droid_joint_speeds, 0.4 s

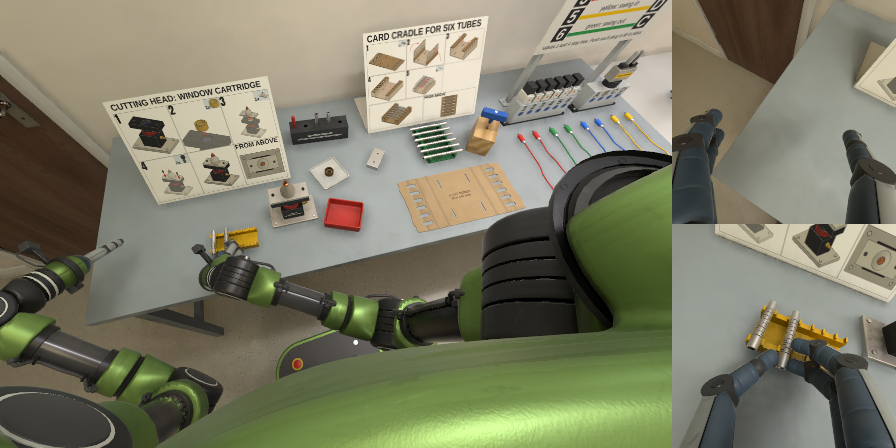R joints -56 4 103 -3 -61 110, 457 177 35, 75 -3 -66, 22 -93 30, 10, tips 0 -15 146, 12 16 147, -12 9 144. L joints 47 3 120 55 -101 72, 493 471 122, 60 21 -77, 35 -94 2, 126, tips 0 75 145, 12 -74 147, -12 -74 147. Torso joints 619. Base. Camera 92 -19 755, 43 -15 -89, -32 -95 0

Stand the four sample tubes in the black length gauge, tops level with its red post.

[0.00, 0.00, 0.00, 0.00, 0.00, 0.00, 0.85, 0.000, -0.010, 0.000, 0.000, 0.001, 0.000, 0.000, 0.017, 0.006, 0.00, 0.00, 0.00, 0.00, 0.00, 0.00, 0.00, 0.000, 0.000, 0.000, 0.000, 0.000, 0.000, 0.000, 0.000, 0.000, 0.000, 0.000, 0.000, 0.000]
